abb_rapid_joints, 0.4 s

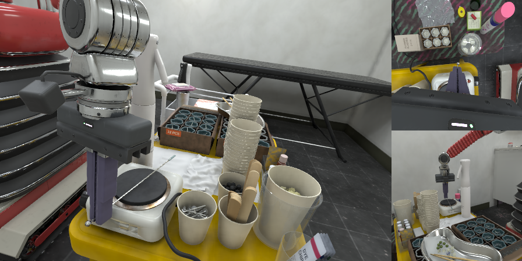R joints -61 86 37 -8 55 80, 421 655 73, 12 -2 -99, -26 -97 -1, 2. Camera 641 820 345, -90 -13 -41, -20 97 12
MoveAbsJ [-60.8,86.0,37.4,-8.0,54.8,80.2], vmax, fine, tool0;
g_MoveTo 1.8;

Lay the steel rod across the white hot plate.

MoveAbsJ [-61.0,86.5,36.5,-8.5,55.4,80.6], vmax, fine, tool0;
g_MoveTo 16.8;
